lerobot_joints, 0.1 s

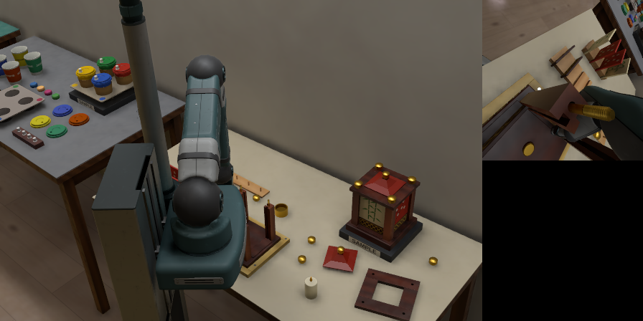R joints -89 55 121 -13 -51, 84 395 55, 47 -14 -87, -61 66 -44, 4, tips 15 35 125, 24 54 126, 6 55 125. Torso joints 753. Base. Camera 270 -1059 1361, -8 81 -59, 100 5 -7
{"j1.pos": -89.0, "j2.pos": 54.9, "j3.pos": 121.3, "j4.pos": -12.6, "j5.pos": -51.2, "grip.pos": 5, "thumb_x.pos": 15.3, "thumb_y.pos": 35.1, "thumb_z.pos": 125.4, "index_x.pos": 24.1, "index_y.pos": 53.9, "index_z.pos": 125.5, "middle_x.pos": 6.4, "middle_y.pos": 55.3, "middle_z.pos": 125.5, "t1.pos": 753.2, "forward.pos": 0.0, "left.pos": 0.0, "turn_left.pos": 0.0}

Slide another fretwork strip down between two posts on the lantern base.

{"j1.pos": -89.0, "j2.pos": 55.5, "j3.pos": 121.0, "j4.pos": -13.0, "j5.pos": -51.3, "grip.pos": 0, "thumb_x.pos": 16.5, "thumb_y.pos": 41.6, "thumb_z.pos": 123.8, "index_x.pos": 23.5, "index_y.pos": 51.4, "index_z.pos": 124.7, "middle_x.pos": 5.8, "middle_y.pos": 54.0, "middle_z.pos": 124.3, "t1.pos": 753.1, "forward.pos": 0.0, "left.pos": 0.0, "turn_left.pos": 0.0}
